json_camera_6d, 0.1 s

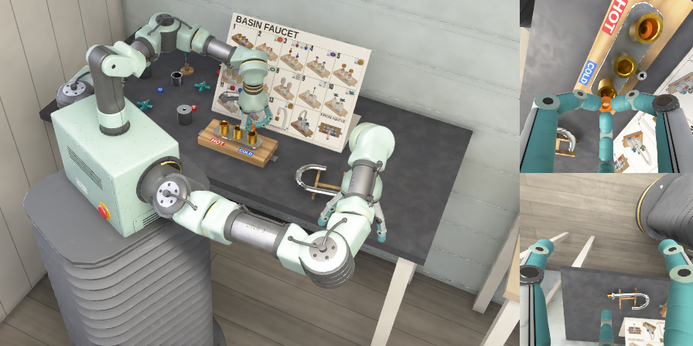R 227 103 1461, -4 71 71, -67 -54 51, 142, tips 0 -82 147, 71 41 147, -71 41 147. L -25 -144 1928, -3 71 71, -53 -61 59, 14, tips 0 15 132, 14 -7 132, -13 -7 132. Base. Camera 2205, 3 -71 -71
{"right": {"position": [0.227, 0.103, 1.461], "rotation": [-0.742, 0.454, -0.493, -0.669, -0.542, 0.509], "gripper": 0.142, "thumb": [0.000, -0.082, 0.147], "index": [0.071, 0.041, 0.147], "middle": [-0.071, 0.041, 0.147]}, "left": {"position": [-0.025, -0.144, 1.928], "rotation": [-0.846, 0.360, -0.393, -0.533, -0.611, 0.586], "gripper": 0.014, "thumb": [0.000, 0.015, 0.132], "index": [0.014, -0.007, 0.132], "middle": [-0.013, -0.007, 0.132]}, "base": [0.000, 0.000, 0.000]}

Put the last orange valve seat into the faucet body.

{"right": {"position": [0.227, 0.103, 1.461], "rotation": [-0.742, 0.454, -0.493, -0.669, -0.541, 0.510], "gripper": 0.142, "thumb": [0.000, -0.082, 0.147], "index": [0.071, 0.041, 0.147], "middle": [-0.071, 0.041, 0.147]}, "left": {"position": [-0.025, -0.145, 1.930], "rotation": [-0.846, 0.360, -0.394, -0.533, -0.611, 0.586], "gripper": 0.000, "thumb": [0.000, 0.012, 0.131], "index": [0.009, -0.005, 0.129], "middle": [-0.007, -0.004, 0.128]}, "base": [0.000, 0.000, 0.000]}
